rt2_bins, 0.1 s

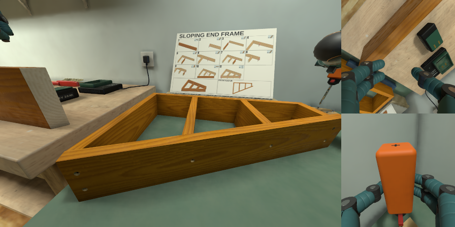R 669 -657 213, 45 -86 -23, -89 -46 -2, 35, tips 0 -26 144, 12 27 146, -12 27 146. L 481 353 290, 35 1 -94, 82 49 31, 44, tips 0 31 145, 12 -30 147, -12 -30 147. Base. Head 0 25. Camera 199 0 232, 91 0 -42, 0 -100 0

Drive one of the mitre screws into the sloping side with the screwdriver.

0 128 128 126 128 128 128 214 128 128 128 128 128 128 128 128 128 128 128 128 128 128 128 167 128 128 128 128 128 128 128 128 128 128 128 128 128 128
